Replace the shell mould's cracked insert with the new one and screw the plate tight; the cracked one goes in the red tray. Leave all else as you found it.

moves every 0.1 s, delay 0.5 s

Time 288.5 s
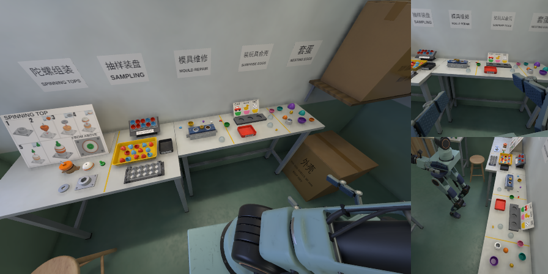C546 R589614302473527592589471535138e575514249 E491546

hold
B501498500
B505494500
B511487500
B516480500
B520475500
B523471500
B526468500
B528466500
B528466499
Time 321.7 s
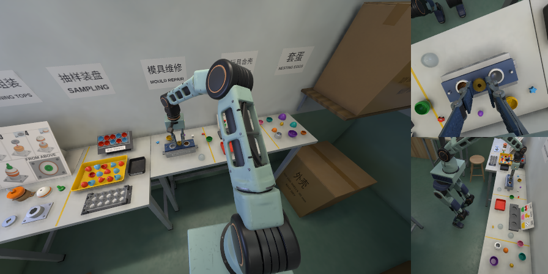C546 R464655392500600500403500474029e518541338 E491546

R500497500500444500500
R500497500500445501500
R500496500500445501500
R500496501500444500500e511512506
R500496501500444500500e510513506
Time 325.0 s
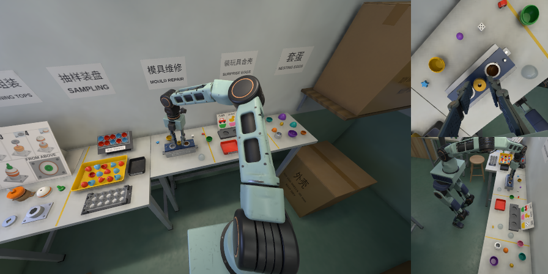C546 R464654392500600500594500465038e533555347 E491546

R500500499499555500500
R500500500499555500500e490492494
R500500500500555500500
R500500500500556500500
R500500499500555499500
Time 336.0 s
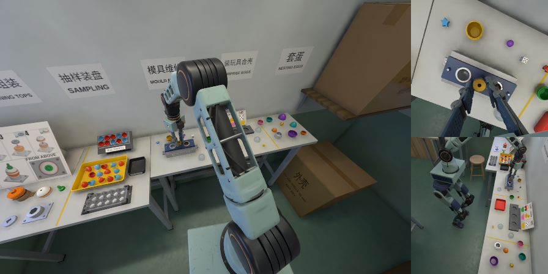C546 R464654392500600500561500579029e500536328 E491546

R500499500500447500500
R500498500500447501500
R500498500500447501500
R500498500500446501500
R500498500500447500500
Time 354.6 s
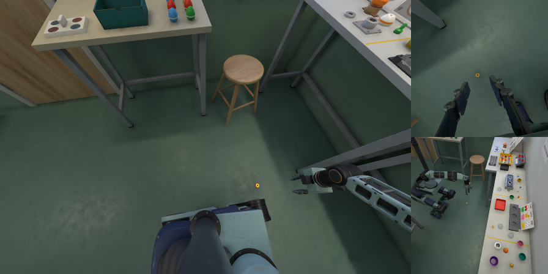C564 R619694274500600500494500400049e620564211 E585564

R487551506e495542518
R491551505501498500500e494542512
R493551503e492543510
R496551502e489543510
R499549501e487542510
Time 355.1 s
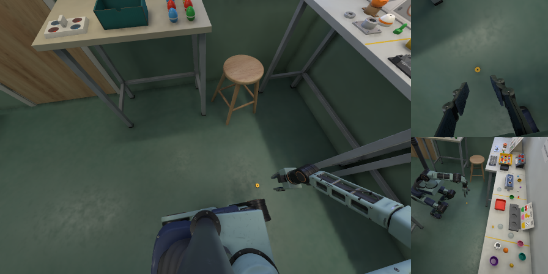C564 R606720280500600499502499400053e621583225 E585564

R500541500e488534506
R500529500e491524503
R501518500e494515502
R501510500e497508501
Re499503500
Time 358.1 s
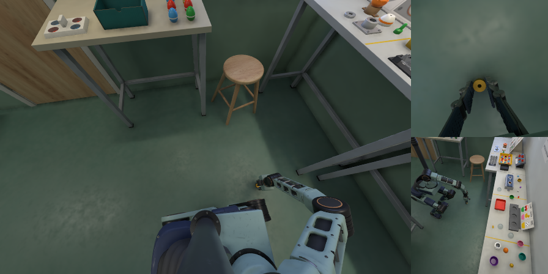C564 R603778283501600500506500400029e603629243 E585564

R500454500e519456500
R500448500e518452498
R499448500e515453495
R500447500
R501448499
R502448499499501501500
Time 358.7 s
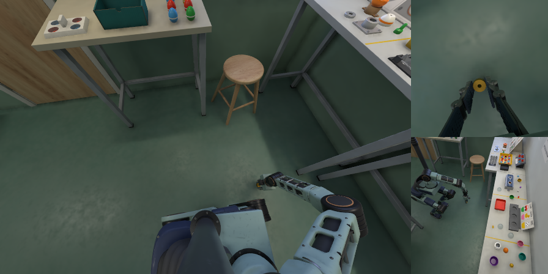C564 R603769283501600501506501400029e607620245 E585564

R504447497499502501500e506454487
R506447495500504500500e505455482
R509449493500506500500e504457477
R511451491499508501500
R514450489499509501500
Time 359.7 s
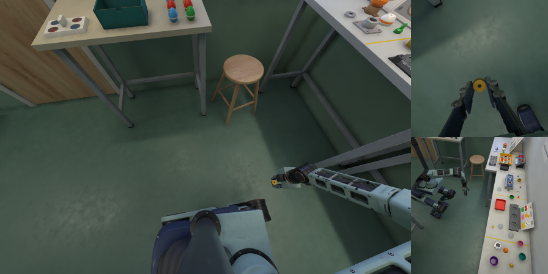C564 R607712280501600500496500400029e617569233 E585564

R524459481500517501500
R525459480500517500500
R526458481500517500500
R525459481499517500500
R524459480499517500500
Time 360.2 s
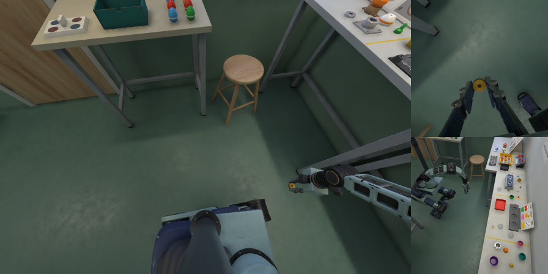C564 R617687271501600500471500404029e614549216 E585564

R524459480500516500500e484483478
R525459481500516500500e485485480
R520466484499514501500
R516472488500511500500
R511483492500507500500
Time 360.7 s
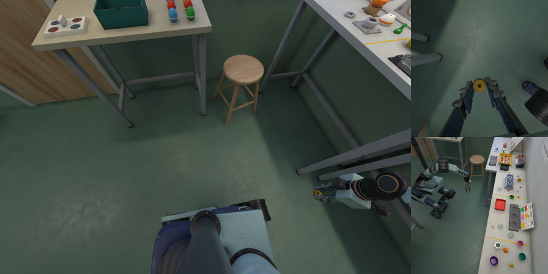C564 R630664260500600500442500418029e606535201 E585564

R507490495
R503496498499501500500
hold
hold
hold
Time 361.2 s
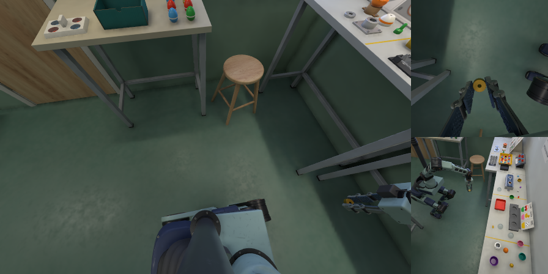C564 R642645251500600500423500437029e598526192 E585564

R500499500
R500497500e500497499
R500493500e500493499
R500489500e500489499
R500485500e500485499
R500482500e500481500
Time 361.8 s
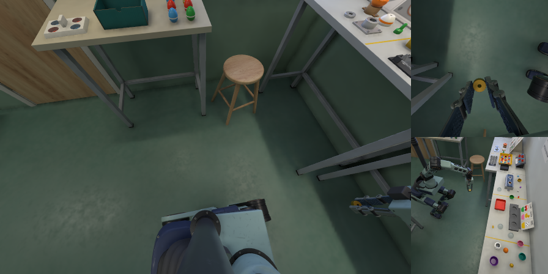C564 R643642250500600499421500439029e597525192 E585564

R500479500e500479500
R500476500e499478499
R500474500e498477499
R500476500e498477500
R500478500e499478500
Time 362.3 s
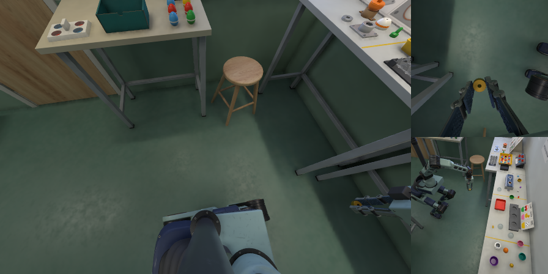C564 R643641250500600500421500439029e597525191 E585564

R500479500e500479500
R500480500e500480500
R500481500e500480500
R500480500e500480500
R500480500e500480500
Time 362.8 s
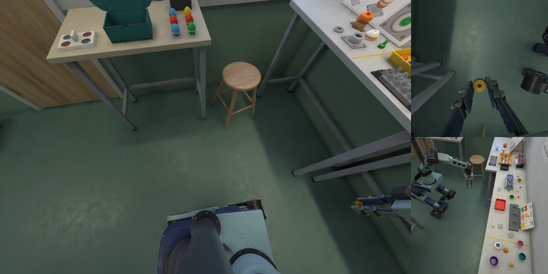C564 R643640250500600500421500439029e597525191 E585564

R500479500e499479499
R500480500e500479500
R500478500e500478500
R500479500e500479500
R500480500e500480500
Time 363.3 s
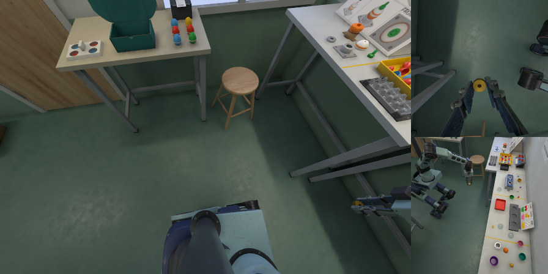C564 R643640250500600500421500439029e597525191 E585564

R500481500e500480500
R500479501e500479499
R500479501e500479499
R500480500e500479500
R500479499e499479500
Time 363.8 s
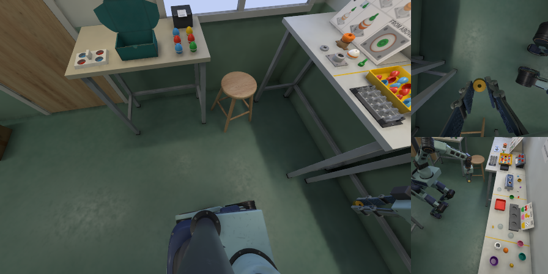C564 R643640250500600500421500439029e596525191 E585564

R500480500e499480499
R500481500e500481499
R500480500e500480500
R500479500e499479500
R500481500e500480500
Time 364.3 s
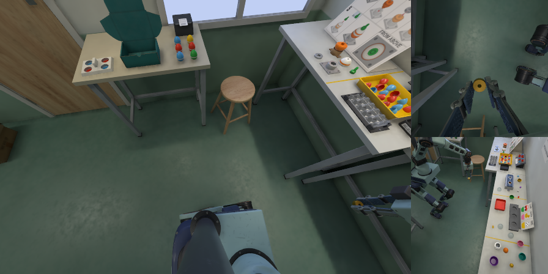C564 R643640250500600500421500439029e597525191 E585564

R500480500e500479499
R500479500e500479499
R500478500e499479500
R500481500e500480500
R500480500e500480500
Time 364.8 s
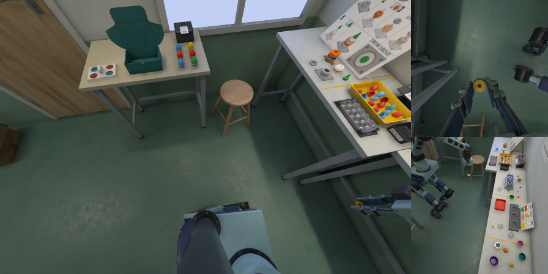C564 R643640250500600500421500439029e596525191 E585564

R500480500e500480500
R500480500e500479500
R500482500e501480500
R500485500e502482500
R500488500e502486500
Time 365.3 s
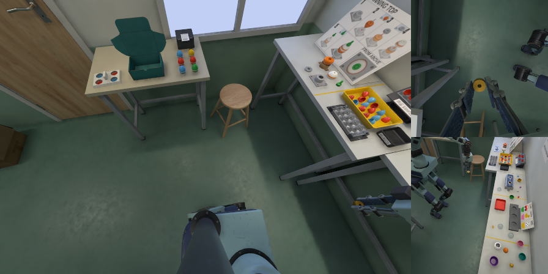C564 R643640250500600500421500439029e597525191 E585564

R500492501e501491500
R500496500e500496500
R500498500
hold
hold
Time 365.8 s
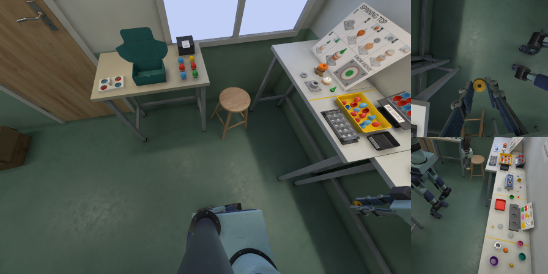C564 R643641250500600500421500439029e597525191 E585564

hold
E498499
E485497
E462492
E432487
E401481
E375476
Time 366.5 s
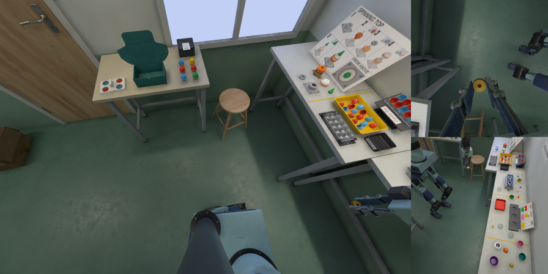C564 R643642250500600500421500439029e597526191 E585564

E355472
E342469
E337468
E340469
E353472
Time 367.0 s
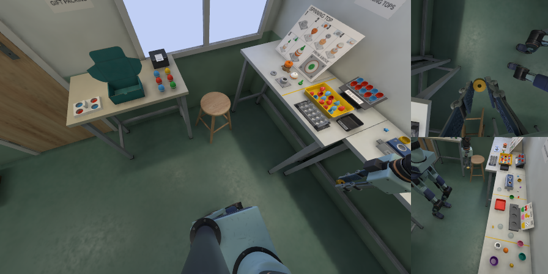C561 R636643283500600499438500422029e605526215 E571561

E371475
E397480
E428486
hold
hold
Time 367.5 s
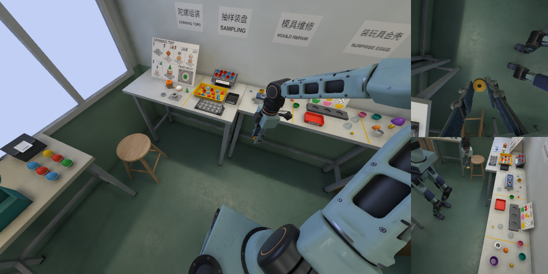C552 R558645364500600500515500401029e587529295 E523552

hold
hold
hold
hold
hold
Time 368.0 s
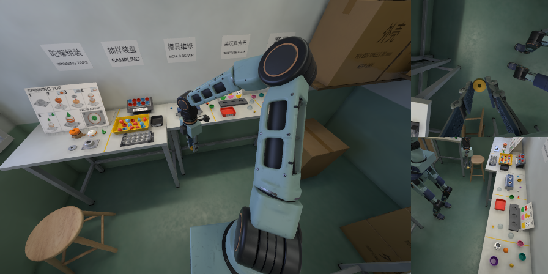C546 R484647373500600500564500423029e544531329 E493546

B502500500
B507499500
B517498500
B527497500
B537496500
B546495500
B554495500
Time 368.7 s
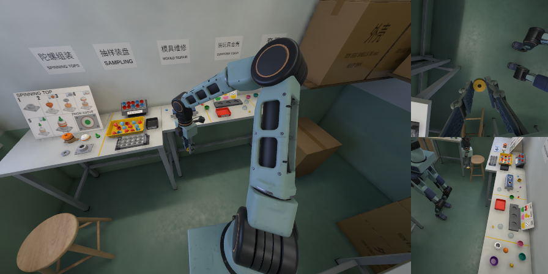C546 R481647373500600500565500424029e542531330 E491546

B560494500
B564494500
B566493499
B568493499
B567493500
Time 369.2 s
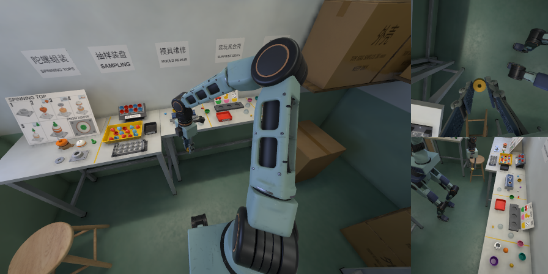C546 R481647373500600500565500424029e542530330 E491546

B564493500
B560494500
B554495500
B548495500
B539496500
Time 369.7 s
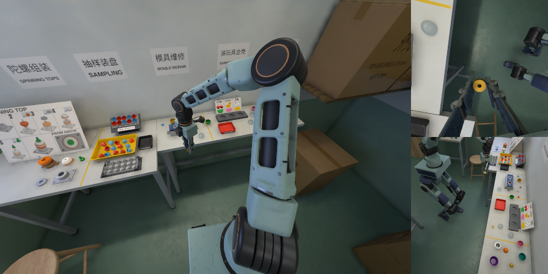C546 R481647373501600500565500424029e542531330 E492546

B529497500
B520498500
B510499500
hold
hold
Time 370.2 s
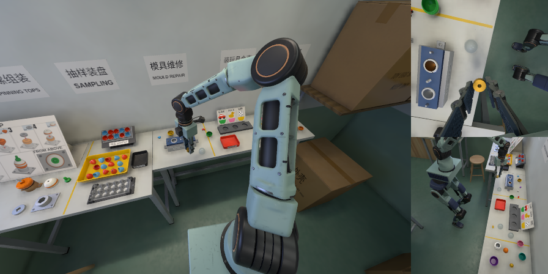C546 R481647372501600500565499424029e542531330 E492546

hold
hold
R501510500500504500500
R501522499500508500500
R502534499500512500500
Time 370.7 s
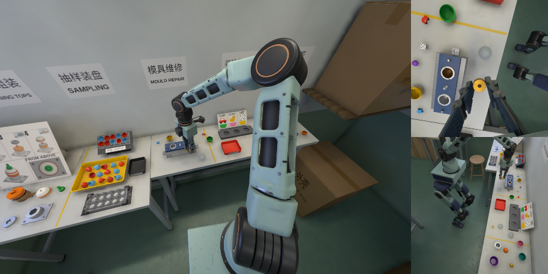C546 R481647372501600500565499424029e542531330 E491546

R502539499500514501500
R502535499500512501500
R501525499501508500500
R501515499501504500500
R501508500500501500515
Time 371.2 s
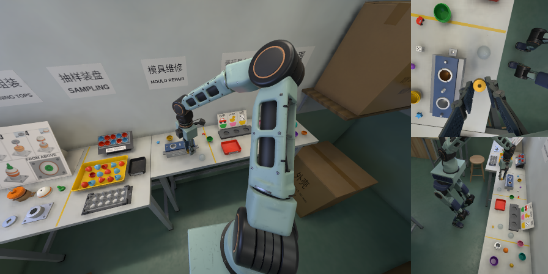C546 R482651372501600500561499420029e541532331 E491546

R500503500
hold
hold
hold
hold
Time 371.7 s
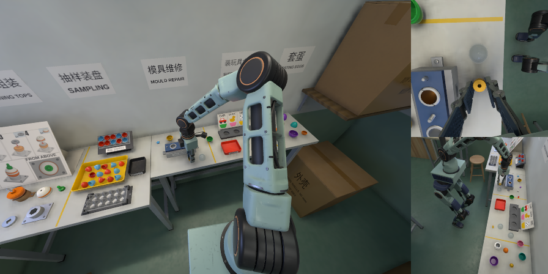C546 R483667372500600500545500411029e537538337 E491546

R500488500
R500475501500501500503
R499465504499502503500
R497461508498502506508e522491490
R495467514496504510500e528500496
R494477518494505514505
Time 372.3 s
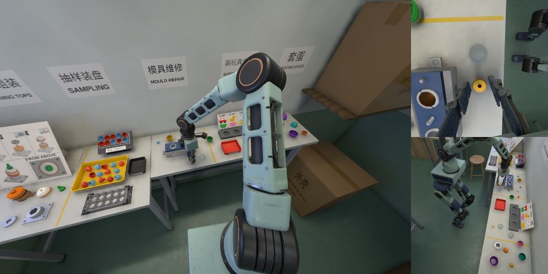C546 R482668372500600500545500411044e537539337 E491546

R493486521494506516500
R493489521494506516505
R492491521494506516500
R492493521494506516505
R492494520494506516500
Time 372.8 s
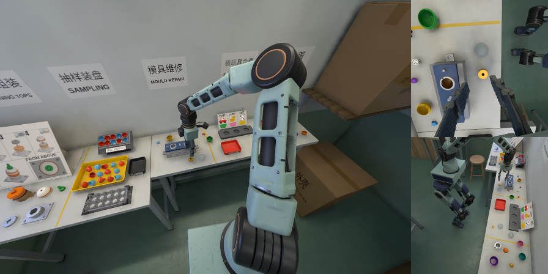C546 R481651375491600497541501409052e545534332 E491546

R492496519495506515503
R492501516496505512500
R492506511497504509500
R494507505
R496506501500501502500
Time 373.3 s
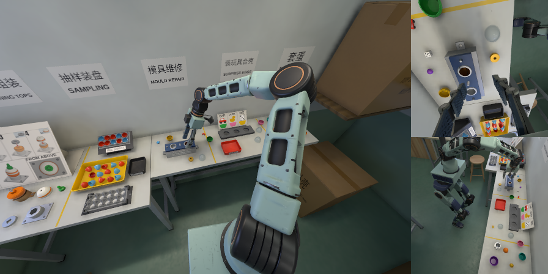C546 R477645386462592489531501405067e560545337 E491546

hold
hold
hold
hold
R496508499500500500497
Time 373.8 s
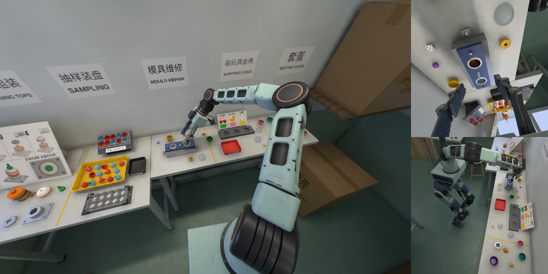C546 R473646393444582486523500403070e566558341 E491546

R492516497
R490521497
R490522497
R490518497500499500500
R493512498
